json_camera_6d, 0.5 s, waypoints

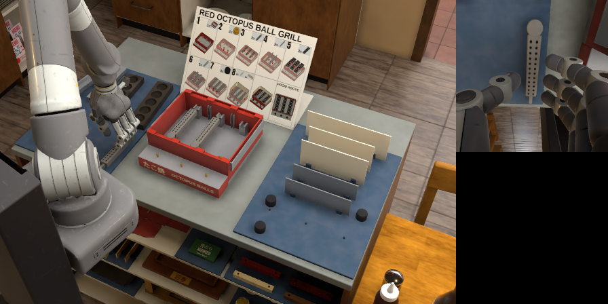R -342 -55 1752, -1 69 73, 88 36 -32, 31, tips 0 -28 176, 30 26 178, 0 26 178, -30 26 178. Base. Camera 2146, -1 -70 -72
{"arm": {"position": [-0.342, -0.055, 1.752], "rotation": [0.481, -0.634, 0.606, 0.877, 0.359, -0.320], "gripper": 0.031, "thumb": [0.000, -0.028, 0.176], "index": [0.030, 0.026, 0.178], "middle": [0.000, 0.026, 0.178], "ring": [-0.030, 0.026, 0.178]}, "base": [0.000, 0.000, 0.000]}

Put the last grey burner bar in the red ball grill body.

{"arm": {"position": [-0.342, -0.017, 1.790], "rotation": [0.482, -0.630, 0.609, 0.876, 0.358, -0.323], "gripper": 0.031, "thumb": [0.000, -0.028, 0.176], "index": [0.030, 0.026, 0.178], "middle": [0.000, 0.026, 0.178], "ring": [-0.030, 0.026, 0.178]}, "base": [0.000, 0.000, 0.000]}
